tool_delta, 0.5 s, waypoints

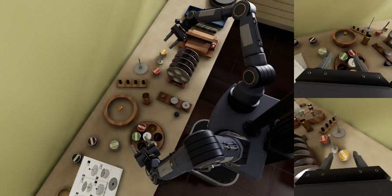R 81 1030 905, -71 61 -35, -44 1 90, 65. L -99 976 215, -45 55 71, 84 0 54, 70. Base. Camera 1138, -6 90 43, 100 6 0

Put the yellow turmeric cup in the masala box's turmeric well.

R475500524500500500500 L500500500 B500500500
